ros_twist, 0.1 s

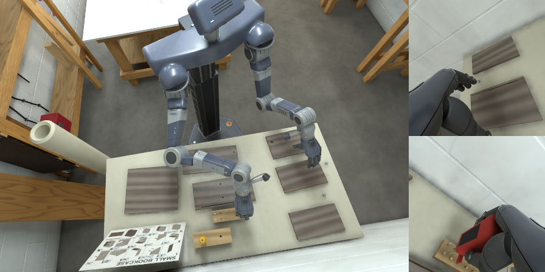R 637 -181 991, 0 -2 -100, 94 -34 1, 35, tips 15 24 124, 22 73 126, 6 74 126, -13 64 121, -28 68 109. L 569 190 1000, 0 0 -100, -100 0 0, 96, tips 15 12 123, 21 -106 124, 4 -106 125, -13 -107 122, -28 -104 102. Base. Camera 664 -317 2031, -38 12 -91, 47 88 -8

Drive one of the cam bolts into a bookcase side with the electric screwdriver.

right_twist: {linear: {x: 0.006, y: -0.001, z: -0.015}, angular: {x: 0.00, y: 0.00, z: 0.00}}
right_gripper: {position: 0.020}
right_thumb: {thumb_x: 0.000, thumb_y: 0.000, thumb_z: 0.000}
right_index: {index_x: 0.000, index_y: 0.000, index_z: 0.000}
right_middle: {middle_x: -0.004, middle_y: -0.019, middle_z: -0.011}
right_ring: {ring_x: -0.002, ring_y: 0.029, ring_z: -0.001}
right_little: {little_x: 0.000, little_y: 0.000, little_z: 0.000}
left_twist: {linear: {x: 0.000, y: 0.000, z: 0.000}, angular: {x: 0.00, y: 0.00, z: 0.00}}
left_gripper: {position: 0.096}
left_thumb: {thumb_x: 0.000, thumb_y: 0.000, thumb_z: 0.000}
left_index: {index_x: 0.000, index_y: 0.000, index_z: 0.000}
left_middle: {middle_x: 0.000, middle_y: 0.000, middle_z: 0.000}
left_ring: {ring_x: 0.000, ring_y: 0.000, ring_z: 0.000}
left_little: {little_x: 0.000, little_y: 0.000, little_z: 0.000}
cmd_vel: {linear: {x: 0.000, y: 0.000}, angular: {z: 0.00}}
